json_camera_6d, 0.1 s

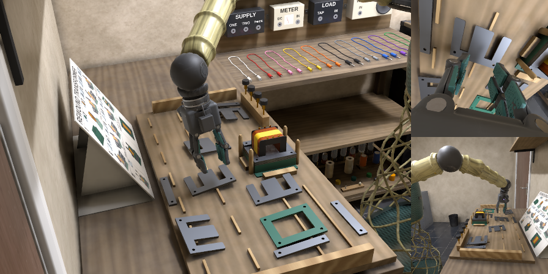R 16 56 1136, 23 90 38, 91 -34 24, 47. Camera 728, -5 -86 -51
{"arm": {"position": [0.016, 0.056, 1.136], "rotation": [-0.342, -0.289, 0.894, 0.910, -0.339, 0.238], "gripper": 0.047}}

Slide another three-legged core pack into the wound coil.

{"arm": {"position": [0.012, 0.073, 1.141], "rotation": [-0.306, -0.292, 0.906, 0.927, -0.310, 0.213], "gripper": 0.047}}
